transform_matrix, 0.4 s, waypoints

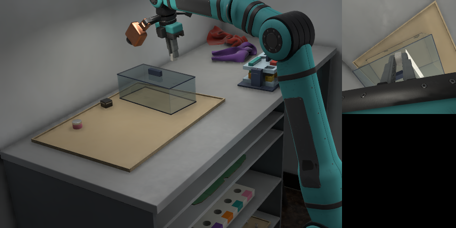R 735 -309 179, -6 -13 -99, -90 43 0, 14. Base. Camera -153 1224 735, 47 -78 -41, -87 -49 -6
matrix: -0.429 -0.901 -0.062 0.735 -0.892 0.434 -0.126 -0.309 0.140 0.002 -0.990 0.179; gripper: 0.014
base: 0.000 0.000 0.000

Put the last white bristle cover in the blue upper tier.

matrix: -0.791 -0.599 -0.123 0.646 -0.591 0.801 -0.093 -0.469 0.155 -0.001 -0.988 0.180; gripper: 0.009
